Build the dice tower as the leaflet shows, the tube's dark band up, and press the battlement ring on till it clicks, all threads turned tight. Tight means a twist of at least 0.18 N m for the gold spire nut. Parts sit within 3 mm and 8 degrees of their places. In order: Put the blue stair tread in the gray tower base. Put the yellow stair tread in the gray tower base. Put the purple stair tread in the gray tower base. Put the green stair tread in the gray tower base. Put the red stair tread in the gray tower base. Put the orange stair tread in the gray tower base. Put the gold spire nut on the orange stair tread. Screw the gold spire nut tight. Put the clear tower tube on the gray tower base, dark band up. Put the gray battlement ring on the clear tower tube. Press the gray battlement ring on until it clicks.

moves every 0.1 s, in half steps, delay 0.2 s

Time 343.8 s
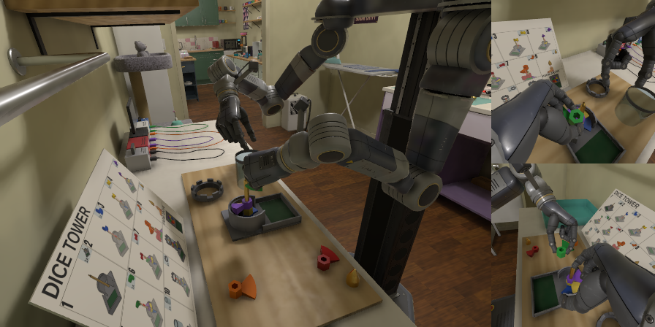C527 R499568415546587482465499406035t515512624i515581626m506543574r490541566l479539560e523562503 L503579388498577564600499504012t515473624i516438625m507455562r490458556l478459551e592583374

R519496582493550487500 L485500513500480500500
R518500580493548489500 L498500504500494500500
R515502565493540491500
R512502545495530494500e566524457
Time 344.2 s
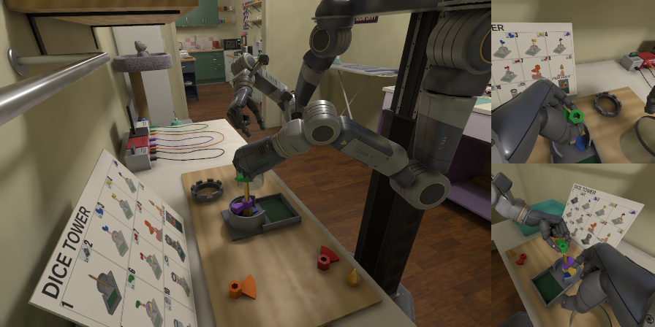C527 R503565433542581459431500427035t515512624i515581626m506543574r490541566l479539560e548574507 L496578395480577561595500531012t515473624i516438625m507455562r490458556l478459551e596583375

R508502523498516498500e532512476
R504502506500504500500
L500498498t502486497r499499500
R502500500
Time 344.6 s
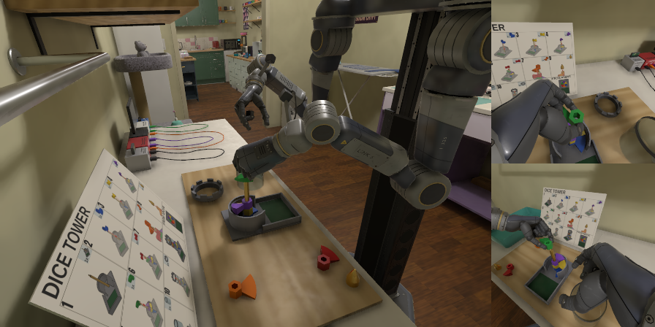C527 R505565443534577446416500446035t515512624i515581626m506543574r490541566l479539560e564580497 L496579395480577561595500531012t515473624i516438625m507455562r490458556l478459551e597583375

hold
hold
L504500498
R504498498 L504500498
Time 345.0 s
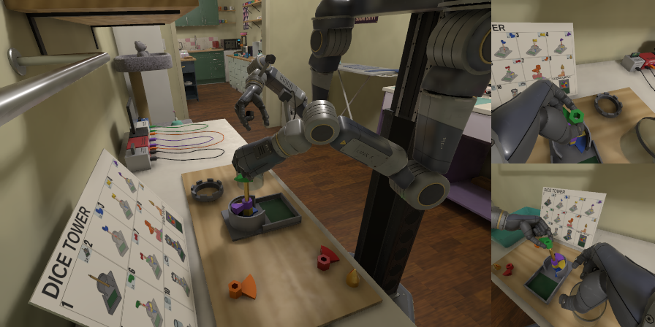C527 R505566443534577446416500446035t515512624i515581626m506543574r490541566l479539560e564580497 L495578395480577561595500531012t515473624i516438625m507455562r490457556l478459551e596583375

hold
hold
hold
L500504500500498500500
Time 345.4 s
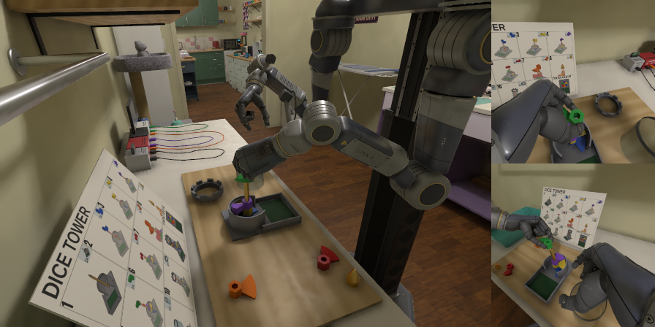C527 R505565443535577446416500446035t515512624i515581626m506543574r490541566l479539560e563580497 L496579395480577561595500531012t515473624i516438625m507455562r489457556l478459551e596583375

L498512500
L500516500498498500500
L502518500
L502518500
L502518498
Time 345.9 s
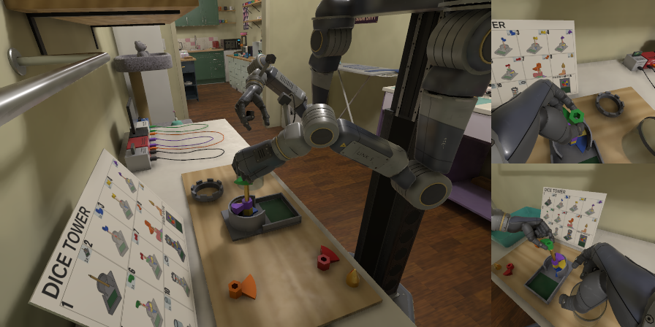C527 R505565443535577446416500446035t515512624i515581626m506543574r490541566l479539560e563580497 L495581395479577560595500533012t515473624i516438625m507455562r489457556l478459551e598583375

L502516498
L502518498
L502530500
L502540500
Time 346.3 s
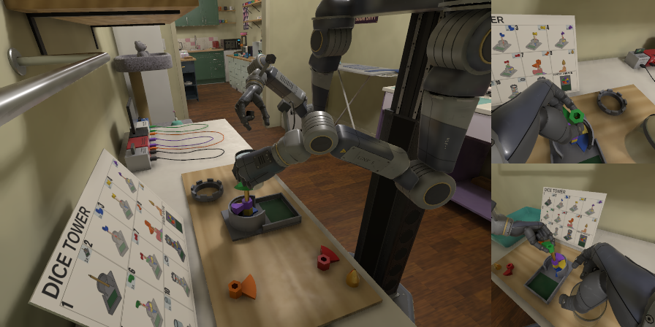C527 R505565443535577446416500446035t515512624i515581626m506543574r490541566l479539560e563580497 L495585395479577560594500533012t515473624i516437625m507455562r489457556l478459551e600583376

L502546500
L502546500
L502538500
L504526500
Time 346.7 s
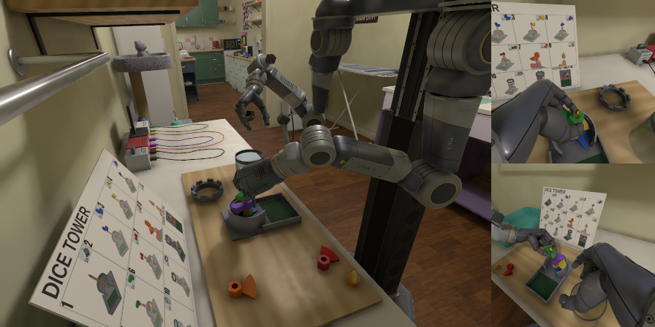C527 R505565443535577446416500446035t515512624i515581626m506543574r490541566l479539560e563580497 L495593395479577560594500533012t515473624i516437625m507455562r489457556l478459551e604583376

L504514498
hold
hold
L502498500
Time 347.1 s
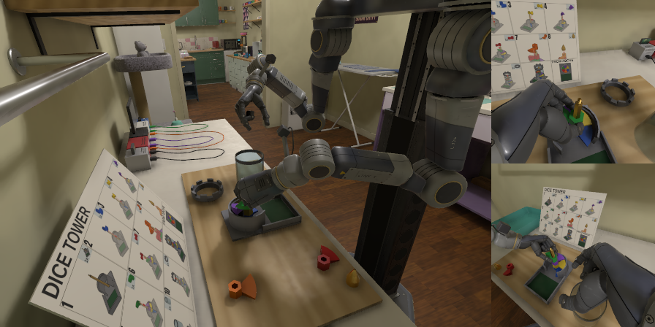C527 R505565443535577446416500446035t515512624i515581626m506543574r490541566l479539560e563580497 L495600395479577560594500533012t515473624i516437625m507455562r489457556l478459551e606583376

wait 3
L500496500
hold
hold
L502500500
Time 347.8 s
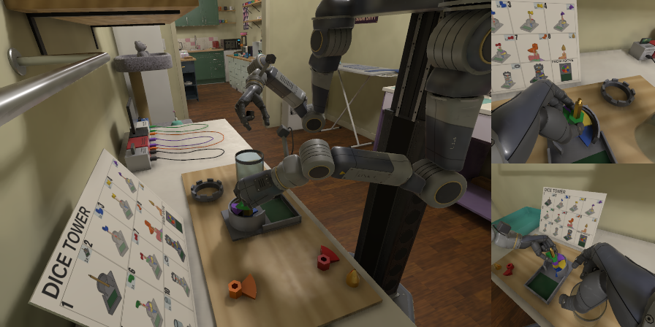C527 R505565443535577446416500446035t515512624i515581626m506543574r490541566l479539560e563580497 L495599395479577560594500533012t515473624i516437625m507455562r489457556l478459551e606583376

hold
R505504488500494500500 Lt501493498i501507498
R512512471502484500500 Lt501500500i500501500
R520524445504474502500 Lt500502500i500498500
R526534424504466504500 Lt500503500i500497500
R531540410504464504500 L501496492498506500500t500503500i500496500
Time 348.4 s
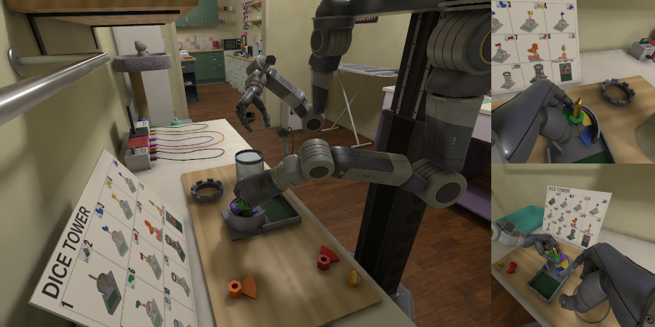C527 R506567440538577449419500441035t515512624i515581626m506543574r490541566l479539560e562580498 L495600395479577560594500533013t515474624i515437626m507455562r489457556l478459551e606583376

R534542406502464504500e464494503 L502494478494518498500t500507500i500491500m500501503r500501502l500501501
R534542406502462504500 L501490460488532497500t500513500i500485500m500501506r500500504l501502505
R533542408502462504500 L500486446484544497500t500511500r500501504l500501504
R534542406502464504500 L496488431480550498500t500506500m499500506r501503504l501502504
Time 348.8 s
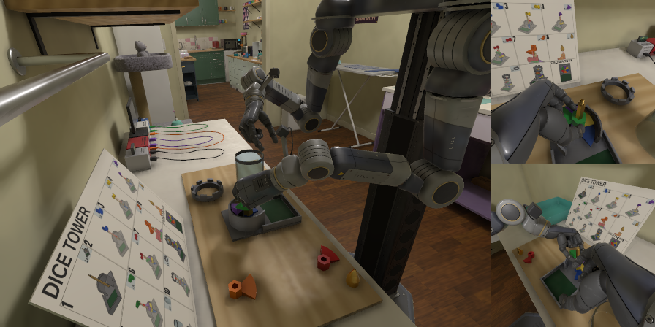C527 R513575422548580463438500422035t515512624i515581626m506543574r490541566l479539560e556579498 L495599392483579559596500527019t515478624i515431626m507455563r490457556l478459551e603583376

R534542406502464504500 L489494417480550500500m499500506r500502504l501501504
R534540406500464506500 L481504410480550502500r500501504l501500504
R534540406500464506500 L471516413480552504500m500500503r500499503
R536542407500464506500e420468441 L469524417479552506500r500500502l500500502
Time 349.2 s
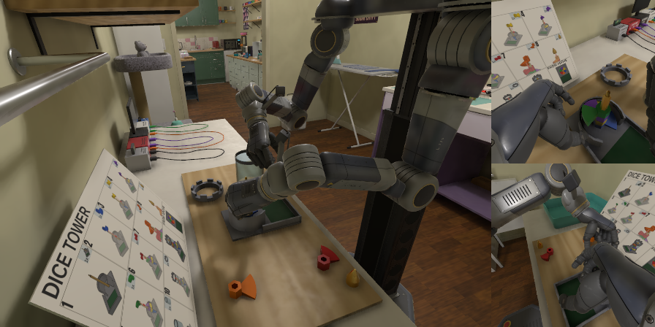C527 R520585402554582480464501407035t515512624i515581626m506543574r490541566l479539560e540576496 L494598377504586550600500492035t515488624i515419626m506456571r490460562l479461556e586582372

R536542407500464506500 L475528416481550509500r500500502
R535540409500464504500 L485528415481550511500m500500501
R536540407498464504500 L495526413481552513500
R534540406498464506500 L502522422485546513500
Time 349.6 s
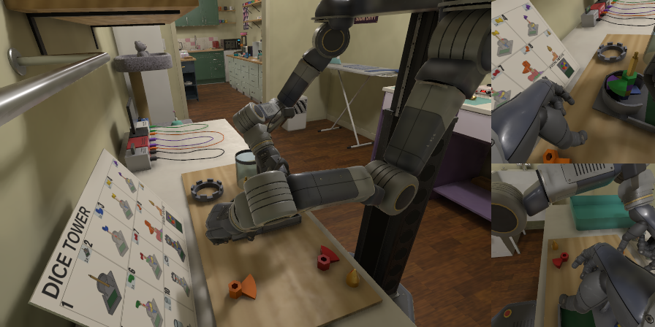C527 R527595382554584496492501400035t515512624i515581626m506543574r490541566l479539560e523569482 L488603358517593533589500455035t515488624i515419626m506456574r490459565l479461559e568574361

R534540406498464506500 L505516438487538511500
R531534418496468504500 L505508462491526507500
R525526438496474504500 L503502486
R517514463498484504500
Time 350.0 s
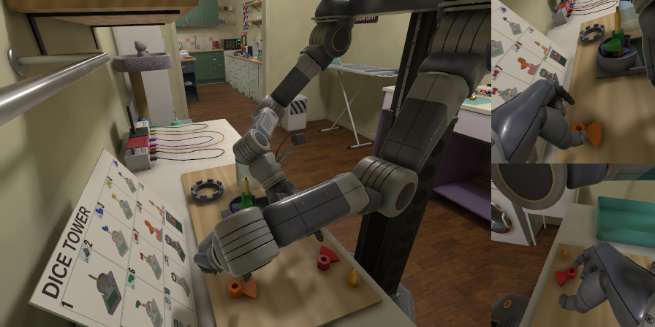C527 R535605362550585512521501402035t515512624i515581626m506543574r490541566l479539560e516561457 L488608340517597516569500427035t515488624i515419626m506456574r490459566l478461560e559565349

R507504487498494502500
hold
hold
hold
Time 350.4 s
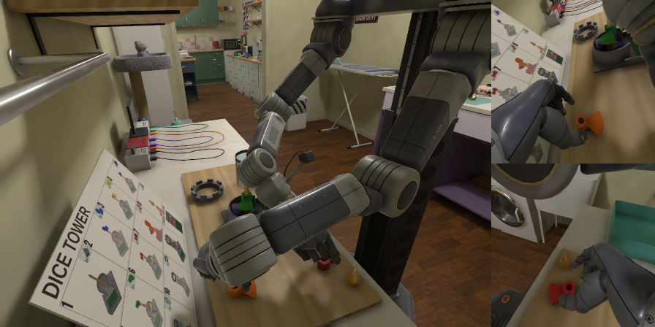C527 R538609353547587518534501406035t515512624i515581626m506543574r490541566l479539560e518556443 L488609338516598514565500424035t515488624i515419626m506456574r490459566l478461560e559564348

hold
hold
R502498504 L502498504
hold
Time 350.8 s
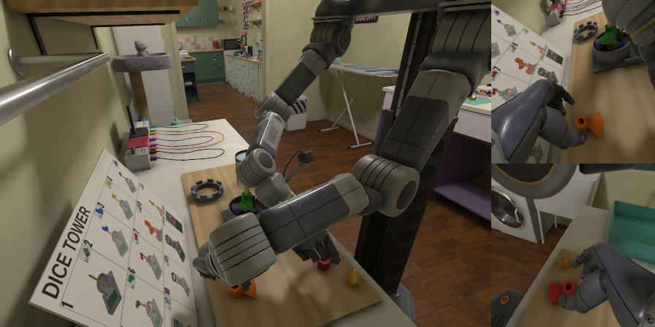C527 R538609353547587517534500406035t515512624i515581626m506543574r490541566l479539560e518556443 L488609338516598514565500424035t515488624i515419626m506456574r490459566l478461560e559564348

hold
hold
R502514502t500504500i500496500
R502530502t500505500i500495500
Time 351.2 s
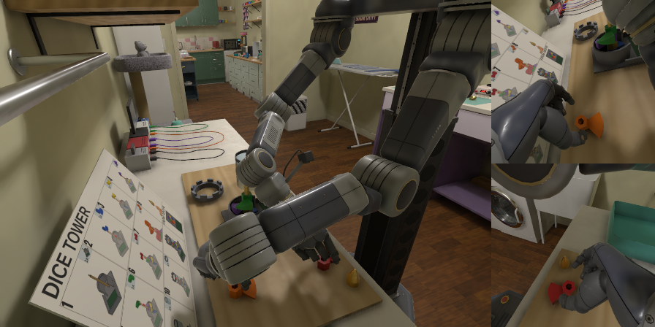C527 R538609353547587517534500406035t515512624i515581626m506543574r490541566l479539560e518556443 L488609338516598514565500424035t515488624i515419626m506456574r490459566l478461560e559564348

R504536502t500505500e507500489
R502532502t500504500i500495500
R502524502t500504500i500495500
R502516502i500494500
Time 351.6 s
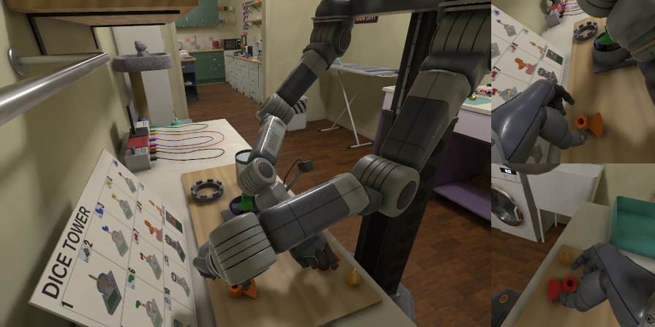C527 R538615353547587517534500406028t515517624i515577626m506543574r490541566l479539560e520556442 L488609338516598514565500424035t515488624i515419626m506456574r490459566l478461560e559564348

R502508502t500504500i500494500
Rt500504500i500494500
Rt500504500i500494500
Rt500504500i500494500
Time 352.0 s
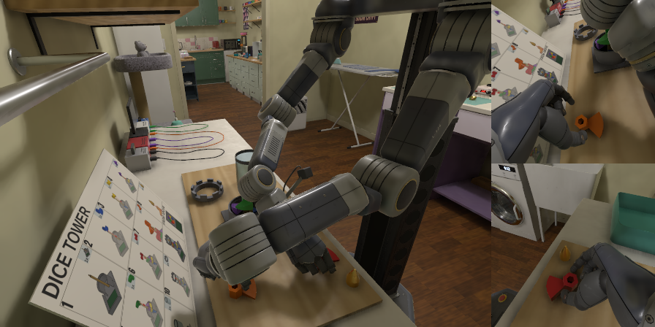C527 R539618353547587517534500406021t515521624i515570626m506543574r490541566l479539560e521557441 L488609338516598514565500424035t515488624i515419626m506456574r490459566l478461560e559564348

Rt500504500i500494500
Rt500504500i500493500
Rt500501500i500497499
Rt500505499i501494498l500500499
